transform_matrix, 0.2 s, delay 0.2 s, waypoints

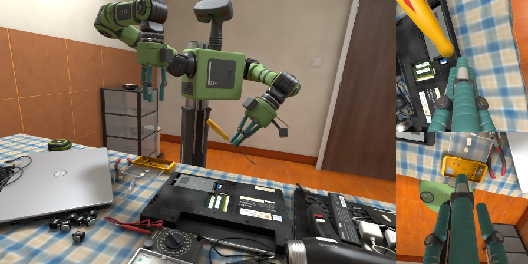R 388 -410 255, 0 0 -100, 0 -100 0, 42. L 512 -182 129, -16 -59 -79, -82 53 -22, 6. Camera 1033 -600 340, -85 46 -27, 46 89 6
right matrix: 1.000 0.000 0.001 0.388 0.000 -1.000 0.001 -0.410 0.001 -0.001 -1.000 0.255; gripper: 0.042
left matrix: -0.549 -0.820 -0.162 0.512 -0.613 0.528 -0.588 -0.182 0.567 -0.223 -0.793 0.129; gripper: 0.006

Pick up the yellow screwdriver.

right matrix: 1.000 0.000 0.000 0.388 0.000 -1.000 0.000 -0.410 0.000 0.000 -1.000 0.255
left matrix: -0.465 -0.847 -0.259 0.518 -0.520 0.497 -0.695 -0.169 0.717 -0.188 -0.671 0.155; gripper: 0.000
